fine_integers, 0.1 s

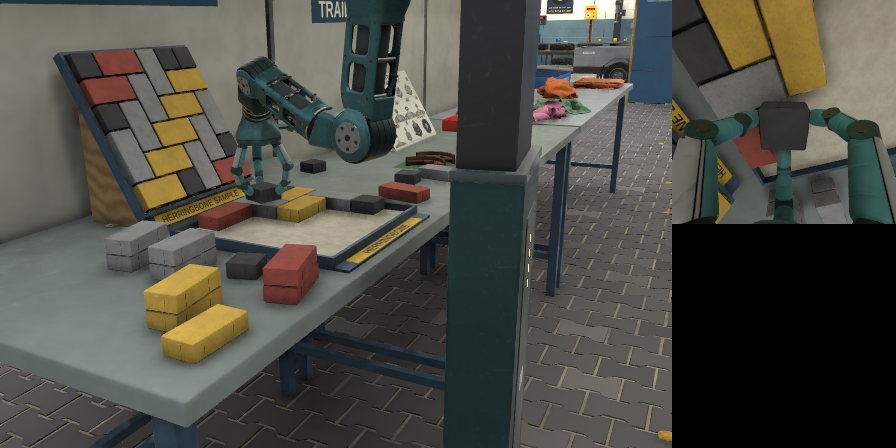R 388 -143 87, 0 -1 -100, -56 83 0, 57, tips 0 -40 152, 35 20 152, -26 15 151. Base. Camera -264 1046 414, 36 -89 -29, -93 -37 -2
38796,-14336,8728,9147,-30003,86,5672,0,-3973,15204,3456,1995,15198,-2628,1517,15076,0,0,0

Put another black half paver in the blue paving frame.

42221,-9720,8922,10962,-29390,-46,4223,0,-1056,14150,159,-203,13597,-127,-83,13773,0,0,3
